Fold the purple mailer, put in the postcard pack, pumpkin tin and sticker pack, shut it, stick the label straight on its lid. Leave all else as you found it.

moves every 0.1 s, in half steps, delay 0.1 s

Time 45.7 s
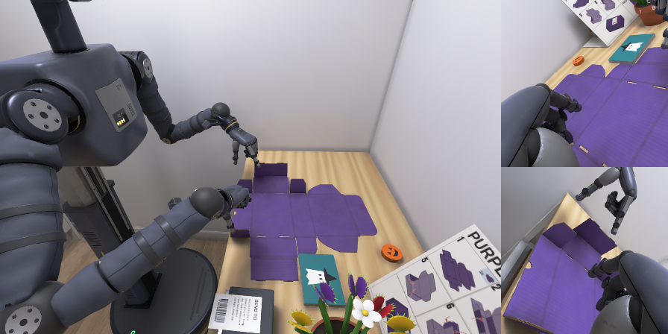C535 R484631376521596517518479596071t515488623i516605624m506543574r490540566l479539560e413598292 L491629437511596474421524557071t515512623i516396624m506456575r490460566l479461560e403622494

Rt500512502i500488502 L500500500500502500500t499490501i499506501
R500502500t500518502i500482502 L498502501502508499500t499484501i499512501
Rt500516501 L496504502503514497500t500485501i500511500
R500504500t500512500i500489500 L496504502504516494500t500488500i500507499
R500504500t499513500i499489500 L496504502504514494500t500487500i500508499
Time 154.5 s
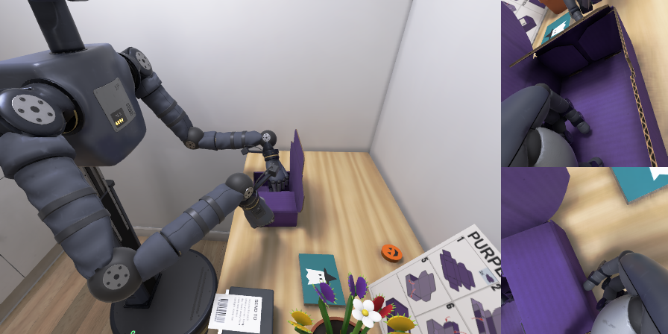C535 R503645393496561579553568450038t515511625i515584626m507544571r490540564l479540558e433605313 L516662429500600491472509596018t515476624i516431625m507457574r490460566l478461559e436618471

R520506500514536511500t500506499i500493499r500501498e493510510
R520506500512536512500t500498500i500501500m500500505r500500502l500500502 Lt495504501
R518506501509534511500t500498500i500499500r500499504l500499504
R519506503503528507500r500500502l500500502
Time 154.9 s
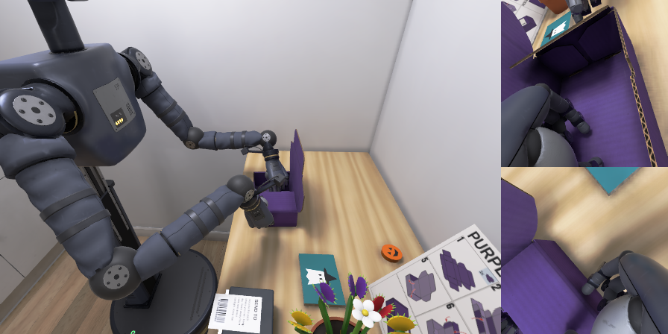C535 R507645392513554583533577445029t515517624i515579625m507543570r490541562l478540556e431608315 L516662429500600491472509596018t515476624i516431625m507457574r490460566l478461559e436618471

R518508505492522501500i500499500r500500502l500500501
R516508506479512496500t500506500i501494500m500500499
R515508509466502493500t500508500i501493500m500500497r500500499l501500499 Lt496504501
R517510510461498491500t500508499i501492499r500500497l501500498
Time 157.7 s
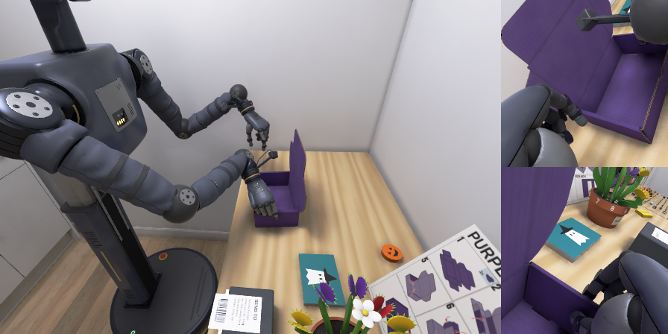C535 R514653392534593484520477405000t516538622i516558623m507544566r490542559l478541554e452601357 L502625463500600491425506566034t515487625i515419625m507457574r490460566l478461559e419618496

R498512501482498508500t501516494i503481493
Rt501516493i504479491m500500499l500500499
Rt500517493i504477490r500501499
R498510496499500503500t500518493i505475489l500501499
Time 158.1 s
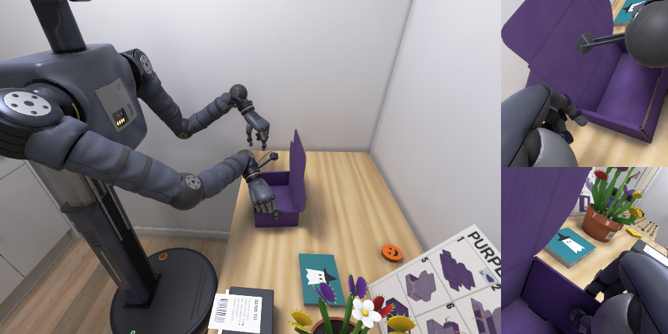C535 R514654393530591473523465409000t517540622i516559624m507544565r490542558l478541553e454598363 L502625463499600491425505566034t515487625i515419625m507457574r490460566l478461559e419618496

hold
Rt500520491i504474487m500501499r500500499
hold
Rt500521491i506473487r500500499l501500499
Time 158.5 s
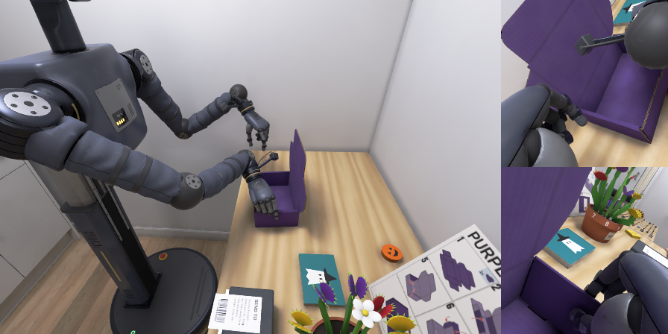C535 R514654393530591472523465409000t518540622i516559624m507545564r490543557l478542552e454598363 L502625463499600491425505566034t515487625i515419625m507457574r490460566l478461559e419618496

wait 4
L499498498
Rt499520491i506472486m500500499
hold
hold
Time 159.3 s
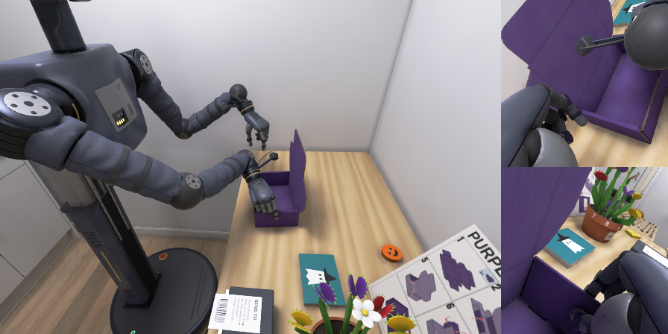C535 R514654393530591472523465409000t518541622i516559624m507545563r490543556l478542551e454598363 L502625463499600491425505566034t515487625i515419625m507457574r490460566l478461559e419618496

R504516494502496499500i505474487
R508522492503492497500t498517493i505476489
R508530492500492496500t498515494i504477490r500501499
R508536492498494495500t500514494i503481492
R508542492495492494500t500511496i503484494
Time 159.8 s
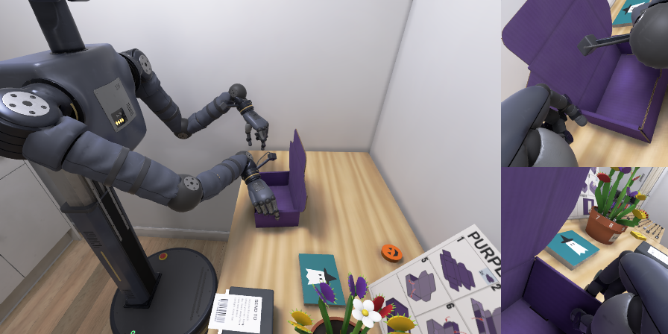C535 R514654393534590474525465410000t517541622i516559624m507545563r490543556l478542551e454599361 L501624463500600491425506566034t515487625i515419625m507457574r490460566l478461559e419618497

R508546492492490492500t500508497i502486495
R508542492491490491500t500508498i502487496
R506542493491490491500t500507498
R506544493493490490500i502487496
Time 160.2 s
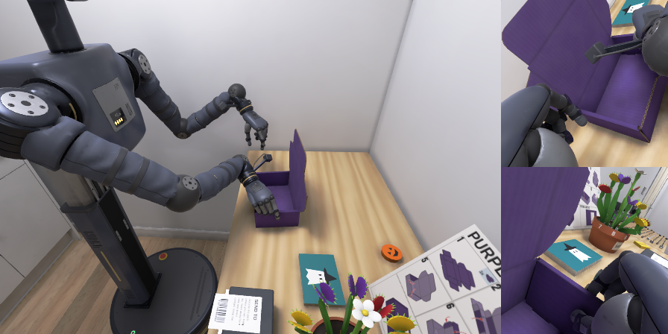C535 R515654393541587471528458414000t516539622i516560625m507545562r490544555l478542551e453599362 L500624463500600491425506566034t515487625i515419625m507457574r490460566l478461559e419618496

R505544491493492490500t501506498i502490497
Rt500502499i500496499
R505546491t500499500i500500499
Rt500498500i500501500
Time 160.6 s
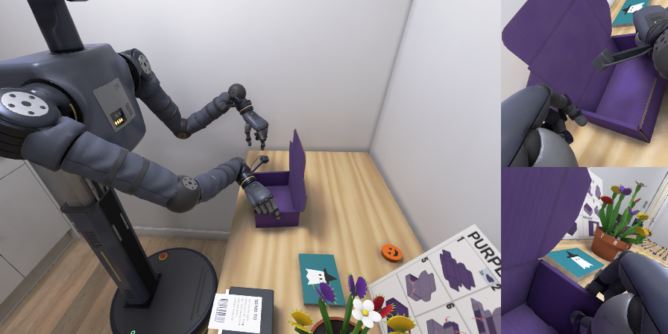C535 R515654393544584468530453417000t516538623i515561625m507545562r490544554l478542551e453600362 L501624463500600491425506566034t515487625i515419625m507457574r490460566l478461559e419618496

Rt500498500i500502500
hold
Rt500499500
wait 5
L513506499
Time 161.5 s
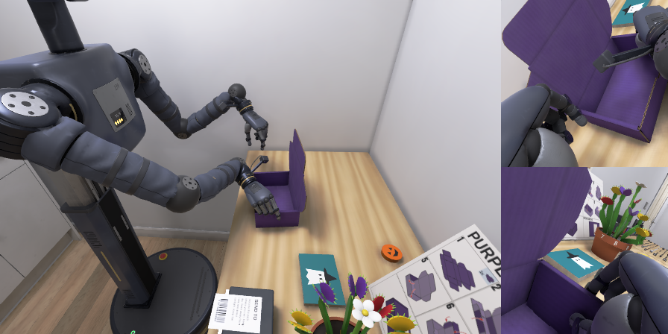C535 R515654393545584468531452418004t516536623i515564625m507545563r490544554l478542551e453600362 L501624463500600491425506566034t515487625i515419625m507457574r490460566l478461559e419618496

L515508500
L514506498
hold
hold
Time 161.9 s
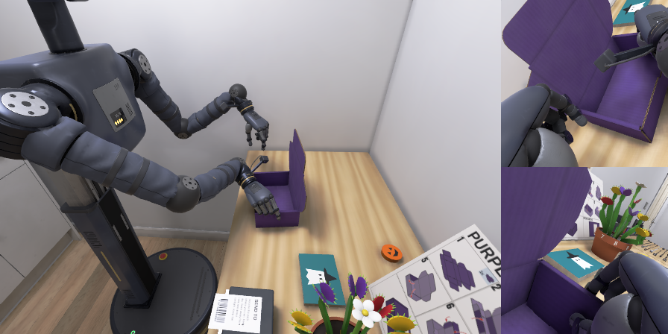C535 R515654393545584468531452418004t516536623i515564625m507545563r490544554l478542551e453600362 L501624463500600491425506566034t515487625i515419625m507457574r490460566l478461559e420618496

hold
R507534490503498492500
R509520490t500499500i500501500
R509508490501498493500
R509500491t500499500
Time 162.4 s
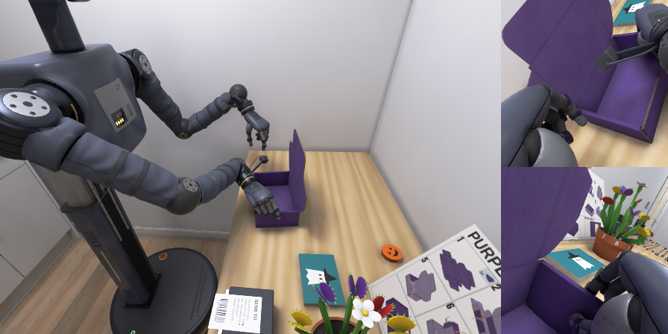C535 R515654393545584470531453417005t516535623i515564625m507545563r490544554l478542551e453600360 L502625463500600491425505566034t515487625i515419625m507457574r490460566l478461559e420618496

R506506493i500499500
R501518497
R497530499
R497540497
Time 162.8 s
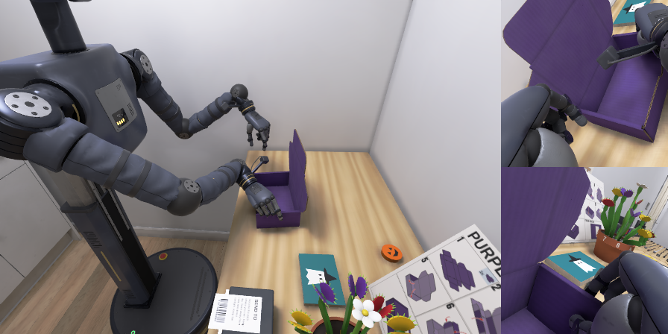C535 R516654392548582469530452418006t516534623i515564625m507545563r490544555l478542551e453600360 L502624463500600491425505566034t515487625i515419625m507457574r490460566l478461559e420618496

R498544496
R498546496 L508506499
Rr500500499
R498542495t500501500
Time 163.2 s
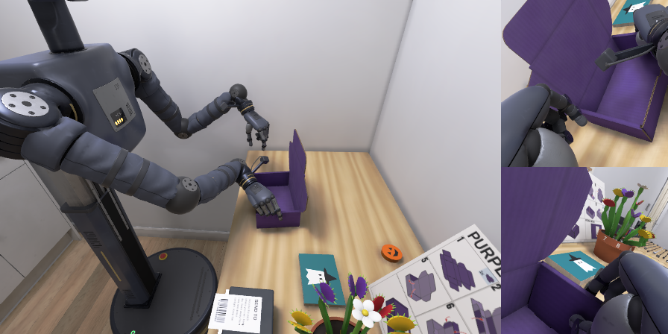C535 R516654392546583469531452418005t516534623i515564625m507545563r490544555l478542551e453600361 L502625463500600491425506566034t515487625i515419625m507457574r490460566l478461559e420618496

R498532495
R498520495r500499499
R498506495504502494500
R498496495508502494500t500496500i500502499m500500501r500499501l500500501
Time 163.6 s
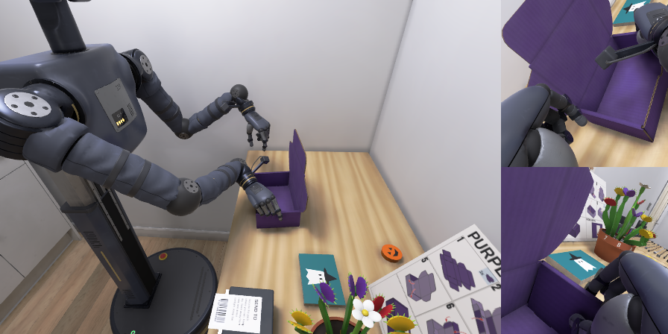C535 R516654392545584470532453418005t516535623i515564625m507545563r490544555l478542551e453600360 L503625463499600491425505566034t515487625i515419625m507457574r490460566l478461559e420618496

R498488496515506495500t500493501i500503500m500498504r500496503l500499503
R500482496520508496500t500492501m500497506r500498505
R501488497514506498500m499498508r500498508l501498506
R500496500m499500506l500499504
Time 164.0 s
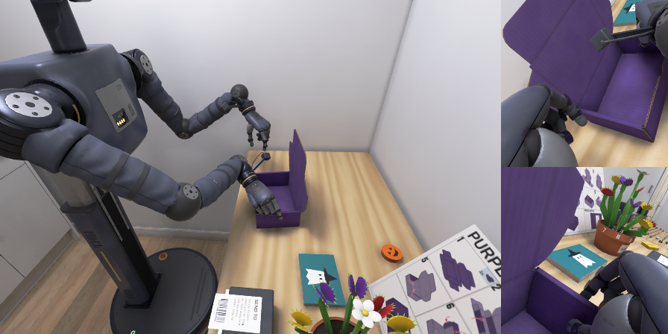C535 R516651391546586477528462412012t516528624i515567625m507543567r490541559l478541554e453600356 L503625463499600491425505566034t515487625i515419625m507457574r490460566l478461559e420618496

R500500500l500500503
Rm500500502r500500502l500500502
Rm500500502r500500502
Rt499500501m500501502
Rl501500501 L497500499
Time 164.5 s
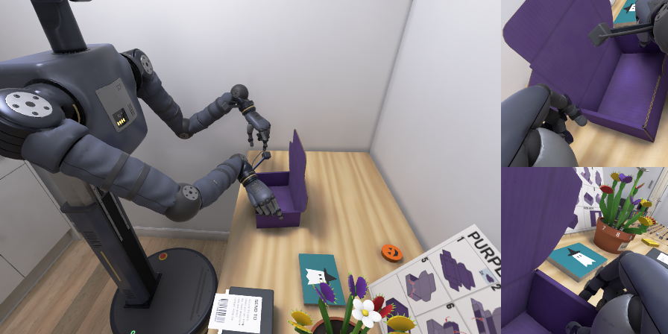C535 R516651392546586478527463411014t516526624i515567625m506542573r491540565l478540558e453600355 L503625463499600491425505566034t515487625i515419625m507457574r490460566l478461559e420618496

R497502499 L494500501
R496502500 L492498501
L494498501
hold
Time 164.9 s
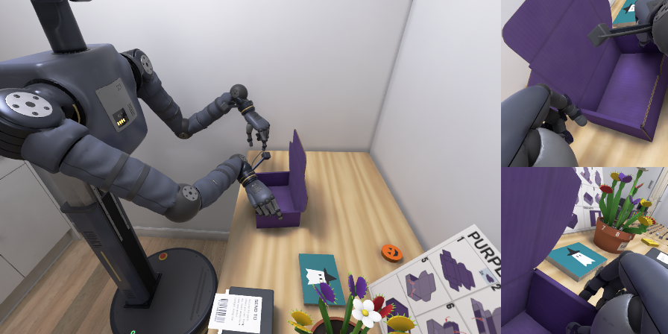C535 R516651391546586478527463411014t515526625i515567625m506544574r491540566l479539559e453601355 L502625463499600491425505566034t515487625i515419625m507457574r490460566l478461559e419618497

hold
hold
R501490497512502501500i499501500
R500478496523506503500t500499500
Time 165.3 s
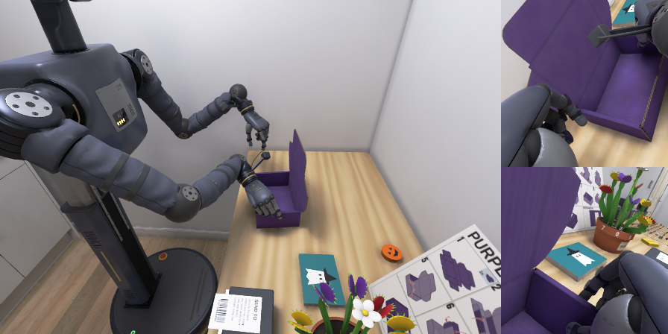C535 R516651392546586478527463411014t515526625i515567625m506544574r491540566l479539559e453601355 L502625463499600491425505566034t515487625i515419625m507457574r490460566l478461559e419618497

R501472493528508503500
R501472493528506503500i500501500
R504472494530506504500
R505474491526504504500e502494464
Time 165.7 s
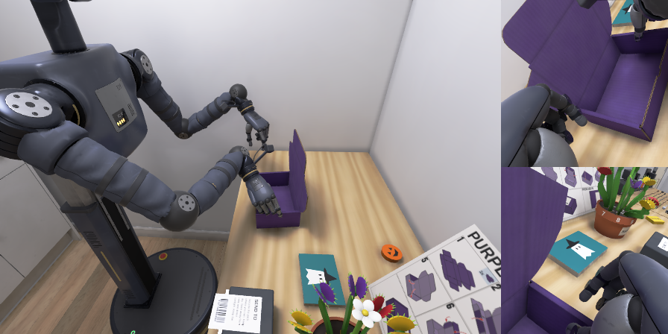C535 R516645391543590494524483404016t515525625i515568625m506544574r491540566l479539559e453600348 L502625463499600491425505566034t515487625i515419625m507457574r490460566l478461559e419618497

R512486477514490507500e504488455
R519496463500476509500e503484444
R524502454493468510500e503480437
R525504454491466509500
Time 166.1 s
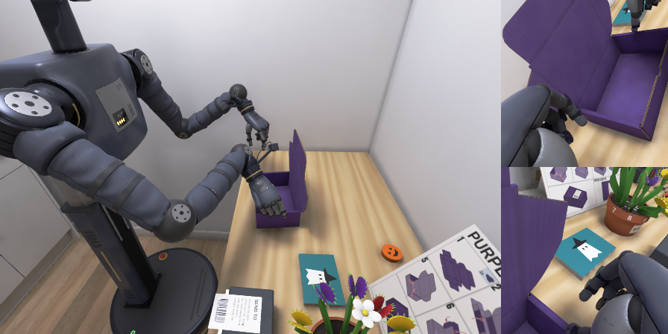C535 R519643386538593505534491406016t515525625i515569625m506544574r491540566l479539559e454598339 L501625463499600491425505566034t515487625i515419625m507457574r490460566l478461559e419618497

R525502454491466509500
R524502454493466510500
R524502454493466510500
R524502454493466510500
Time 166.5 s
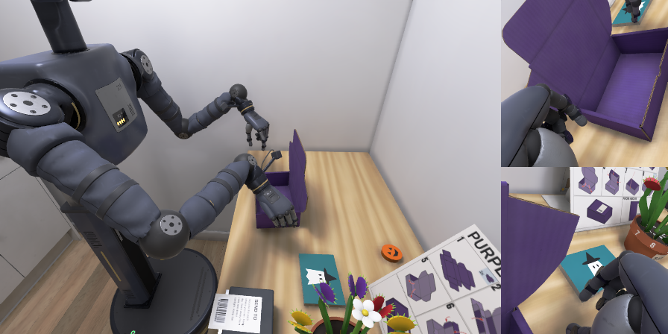C535 R524644376529595508557489418016t515525625i515569625m506544574r491540566l479539559e453594326 L502625463499600491425505566034t515487625i515419625m507457574r490460566l478461559e419618497

R525502454491466510500
R525504454491466509500e496468451
R526502456492466508500
R524502456493466510500
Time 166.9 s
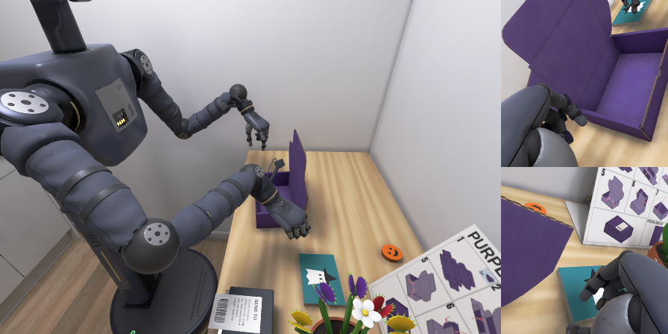C535 R529645366521598508576489436016t515525625i515569625m506544574r491540566l479539559e452588316 L502625463499600491425505566034t515487625i515419625m507457574r490460566l478461559e419618497

R524502456493466510500
R524504454493466510500
R524504454491466510500
R524502456491466509500
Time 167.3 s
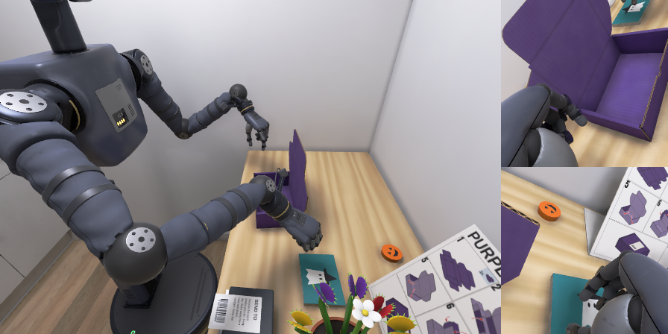C535 R534645357511599507590493457016t515525625i515569625m506544574r491540566l479539559e451582308 L501625463499600491425505566034t515487625i515419625m507457574r490460566l478461559e419618497

R525502458492466508500
R524504456493466510500e502470484
R524502456493466510500e506470489
R522500457492468508500e508474492
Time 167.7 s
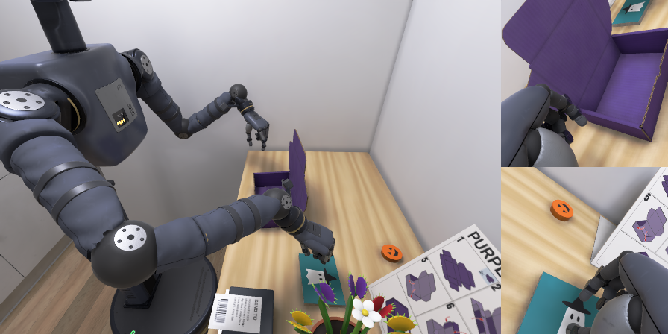C535 R539646348503600503598497482016t515525625i515569625m506544574r491540566l479539559e451577304 L502625463499600491425505566034t515487625i515419625m507457574r490460566l478461559e419618497

R514502472495480504500
hold
hold
hold
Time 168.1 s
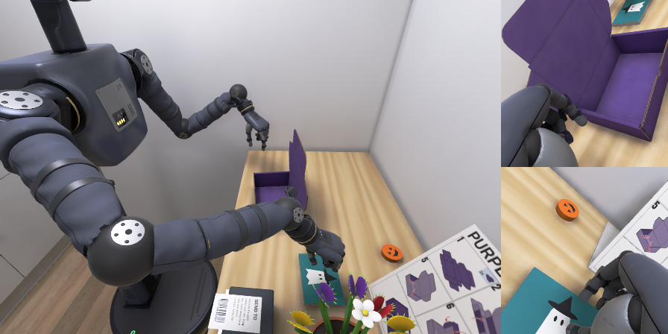C535 R541646343500600500600500494016t515525625i515569625m506544574r491540566l479539559e452573303 L502625463499600491425505566034t515487625i515419625m507457574r490460566l478461559e419618497

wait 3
R499498503
hold
hold
R500500500
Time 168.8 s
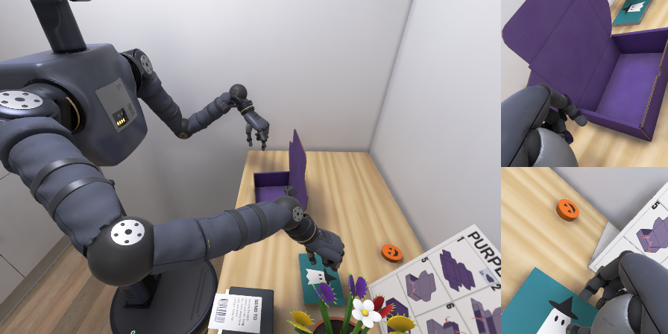C535 R541646343500600500600500494016t515525625i515569625m506544574r491540566l479539559e452573303 L501625463499600491425505566034t515487625i515419625m507457574r490460566l478461559e419618497

Rt500499500
Rt500492501i500510500m500501505r499500501
Rt499473500i500530497m499512524r499502516l500499507
R500500500t499457494i502545490m497546540r497523541l499505528
Rt500451483i502545485m498577529r494565545l494539544
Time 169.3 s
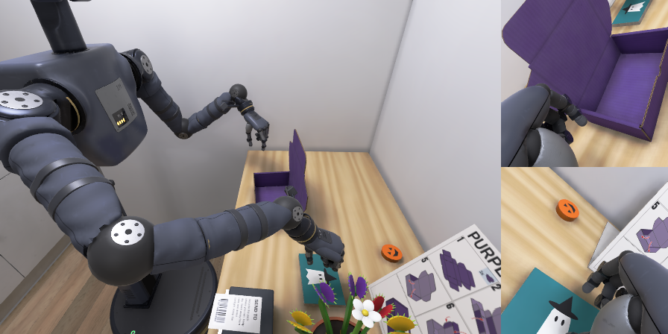C535 R541646343501600500600500494046t514508626i515589625m505549591r490540576l479538564e452573303 L502625463499600491425505566034t515487625i515419625m507457574r490460566l478461559e419618497

Rt500467484i503531484m499573507r496580523l491580522
Rt500482487i504516490r500565497l492575497
Rt501494494r503531489
Rt501496497r502513493l500512489
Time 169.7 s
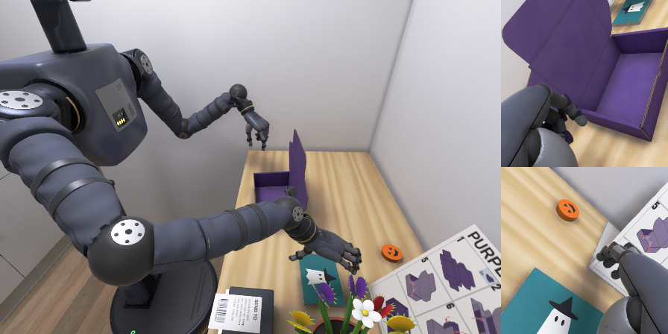C535 R541646343500600500600500494096t514466609i520628608m504628609r486623609l470616593e452573303 L502625463499600491425505566034t515487625i515419625m507457574r490460566l478461559e419618497

R500502500t501501501i501498502m500498502r501501500
R499512498t500503502i500499501m500499500
R499522498t500502502i500497503m500497503r500497503l501498502
R501528497t500504504i500495504m500496504r500496504
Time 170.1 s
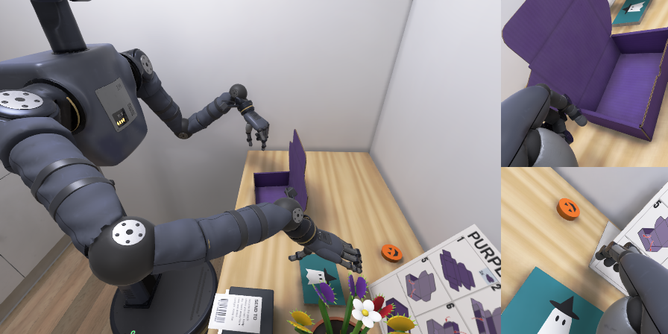C535 R541648343500600500600500494096t515467609i521628609m504628609r488628607l470622587e452574303 L501625463499600491425505566034t515487625i515419625m507457574r490460566l478461559e419618497

R501528497t500504504i500495504r500496504l501496505
R501526497t500504503i500495504m500495504r500495504
R500528500t500503502i500496504m500495504r500494504l501496504
R500532500t500502501i500495504m500495504r500495504l500497503
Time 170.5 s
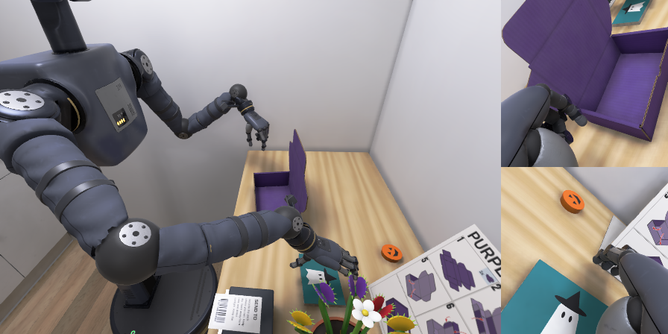C535 R542654343500600500600500494096t515471613i521622614m504623614r488622612l472616593e452577305 L502625463499600491425505566034t515487625i515419625m507457574r490460566l478461559e419618497

R499536498t500505503i500494504m500495504r500495504l500496503
R499538498t500504503i500494503m500495503r500496503
R500538500t500503502m500496503
R500524500t500502501
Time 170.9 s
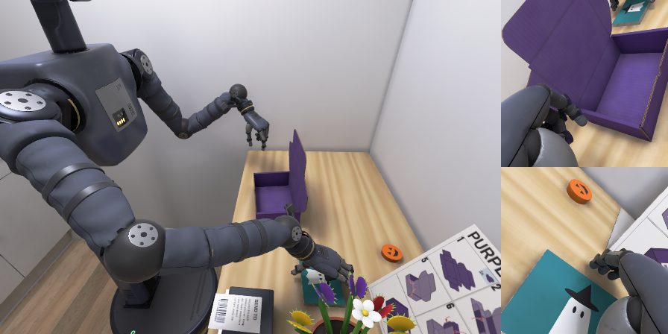C535 R542661343500600500600500494096t515476616i521615618m504617619r488616616l472612596e452581308 L502625463499600491425505566034t515487625i515419625m507457574r490460566l478461559e419618497

Rt500503501i500502499m501500500
Rt500503501i500499501m500498500
Rt500499500m500496502r500496502l500496503
Rt500504503i500496503m500495503r500494503l500494505
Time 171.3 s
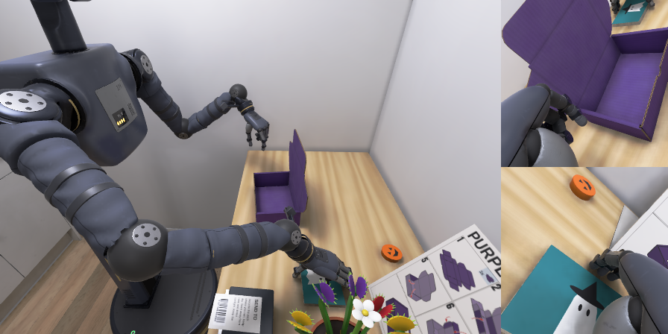C535 R541664342500600500600500494096t515479618i521615619m504615620r488616617l472612596e452582309 L501625463499600491425505566034t515487625i515419625m507457574r490460566l478461559e419618497

Ri501496503m500496503r500495503
Ri501495503m500496503r500496503l500495503
Rt500506503i500494503m500495502r500496502l500495503
Ri500494503m500495502r500494501
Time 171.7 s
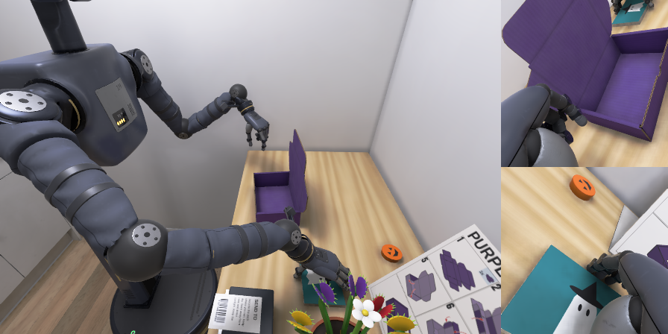C535 R541664342500600500600500494096t515483621i521609622m504609624r488609621l472604602e452582309 L502625463499600491425505566034t515487625i515419625m507457574r490460566l478461559e419618497

Rt500505502i500495502m500495501r500494501l500499501
Rt500505502i500501500m500496500r500494500
Rt500501500m500495500r500499500l500499500
Rt500505501i500498500m499500500r500499500l500497501
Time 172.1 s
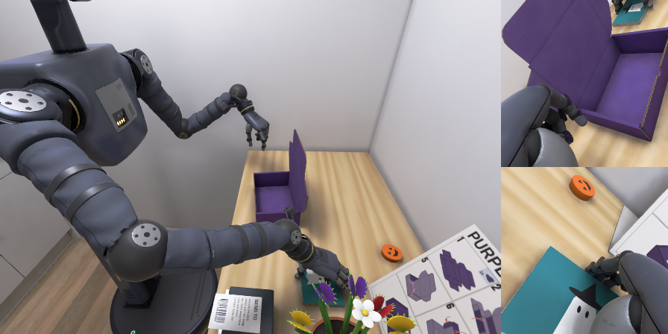C535 R542663342501600500600499494096t515486622i521607624m504604625r488603621l472603603e452582309 L502625463499600491425505566034t515487625i515419625m507457574r490460566l478461559e419618497

Rt500513504i500494502m500499501r500498501l500498501
Rt500520505i500491503m500497501r500497501
Rm500495501
Rt500520504i499489503m500493500l500498501
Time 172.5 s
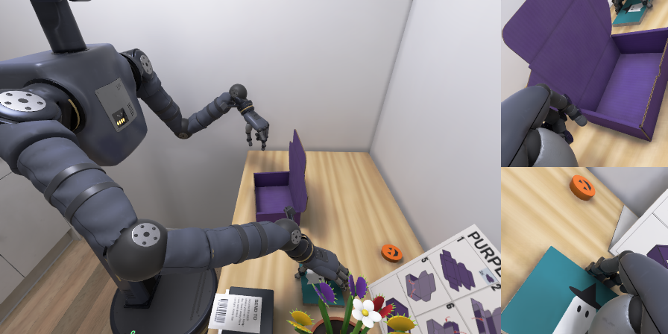C535 R541663342500600500600500494096t515488623i521606624m504605626r488604621l472600604e452582309 L501625463499600491425505566034t515487625i515419625m507457574r490460566l478461559e419618497

Rt500519504
hold
Ri500490503
R500498500
R500472500
R501444502e501468478
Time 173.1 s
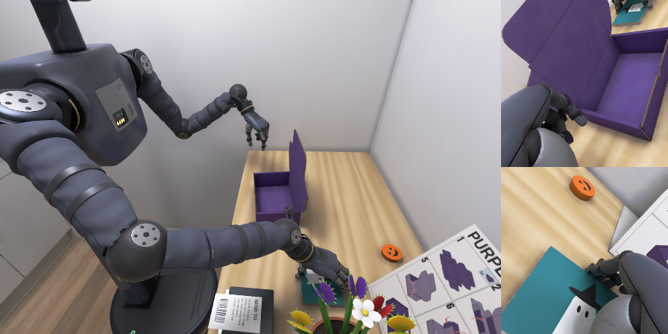C535 R541663342500600500600500494096t515488623i521605624m504604625r488604622l472599605e452582309 L501625463499600491425505566034t515487625i515419625m507457574r490460566l478461559e419618497

R492424508
R480422518
R466430531
R452442544500498500500t499520504i500491503m501494501
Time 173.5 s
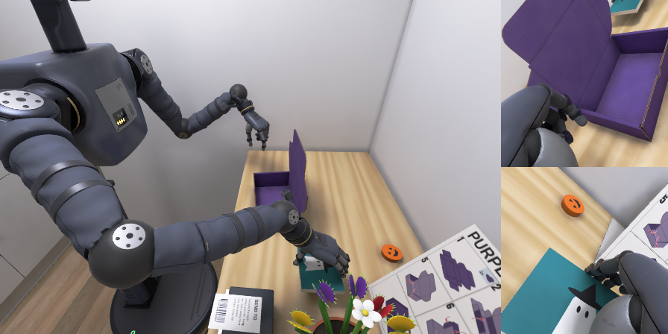C535 R539648345501600500600499493096t515488623i521605625m504604625r488604622l472599605e451576303 L502625463499600491425505566034t515487625i515419625m507457574r490460566l478461559e419618497

R438456556
R432462563e491490484
R428472569501498502500e498494495
R430478573499496503500
